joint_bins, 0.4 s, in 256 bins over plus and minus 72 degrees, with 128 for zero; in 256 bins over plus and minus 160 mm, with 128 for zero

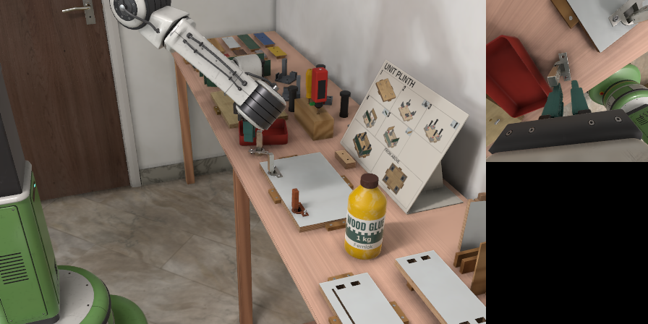R joints 43 56 -123 126 43 -88 -56, 632 154 49, 0 0 -100, -50 -87 0, 20. Torso joints 554. Camera 204 -1327 864, 23 83 -51, 96 -28 -3

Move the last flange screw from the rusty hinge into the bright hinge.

138 135 130 143 130 123 131 61 128
